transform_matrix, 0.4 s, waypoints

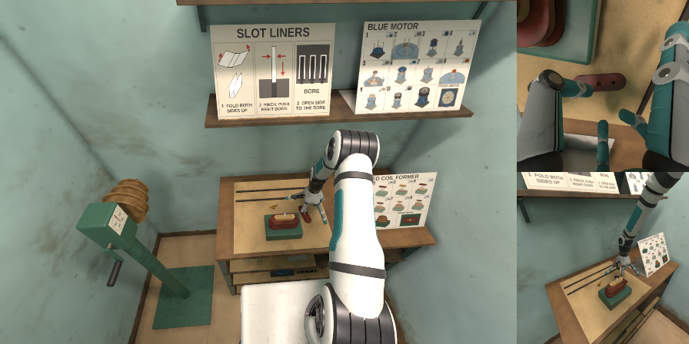R 599 -124 874, 0 0 -100, 72 -69 0, 52, tips 0 -36 137, 112 -37 130, 20 27 134, -19 27 134, -113 -36 129. Base. Camera 22 181 1805, 67 -5 -74, -7 -100 0
matrix: 0.692 0.722 -0.004 0.599 0.722 -0.692 -0.001 -0.124 -0.003 -0.002 -1.000 0.874; gripper: 0.052; thumb: 0.000 -0.036 0.137; index: 0.112 -0.037 0.130; middle: 0.020 0.027 0.134; ring: -0.019 0.027 0.134; little: -0.113 -0.036 0.129
base: 0.000 0.000 0.000

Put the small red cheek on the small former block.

matrix: 0.804 0.594 0.002 0.599 0.594 -0.804 -0.002 -0.120 0.000 0.003 -1.000 0.874; gripper: 0.050; thumb: 0.000 -0.033 0.137; index: 0.113 -0.037 0.129; middle: 0.020 0.027 0.135; ring: -0.020 0.027 0.136; little: -0.112 -0.036 0.130
